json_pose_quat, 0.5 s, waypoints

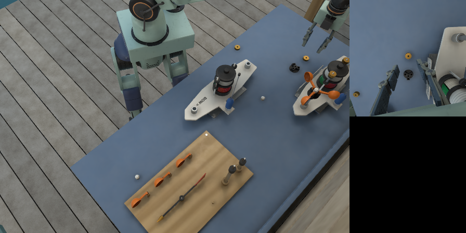R 253 630 101, -1 0 -100, 79 62 -1, 52. Base. Camera 852 -168 1004, -45 15 -88, 31 95 0
{"arm": {"position": [0.253, 0.630, 0.101], "rotation": [0.002, -0.439, -0.899, 0.003], "gripper": 0.052}, "base": [0.000, 0.000, 0.000]}

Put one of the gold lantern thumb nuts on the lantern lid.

{"arm": {"position": [0.252, 0.644, 0.056], "rotation": [0.002, -0.424, -0.905, -0.006]}}
